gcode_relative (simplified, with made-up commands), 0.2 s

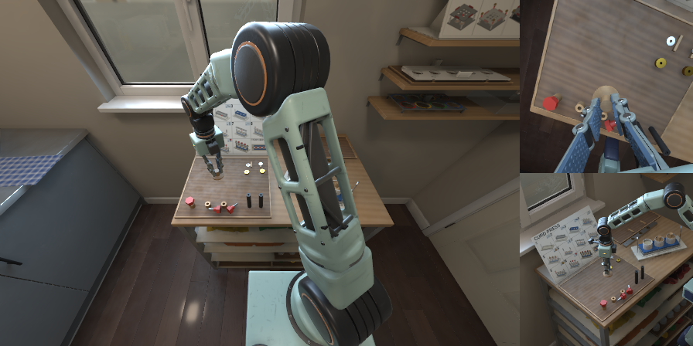R 468 316 1036, 1 0 -100, 59 -81 1, 19. Base. Camera -2 135 1561, 65 0 -76, 1 -100 0

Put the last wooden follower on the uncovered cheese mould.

G91 G1 X5.6 Y-42.9 Z17.7 A0.0 B0.0 C0.0 S11.0
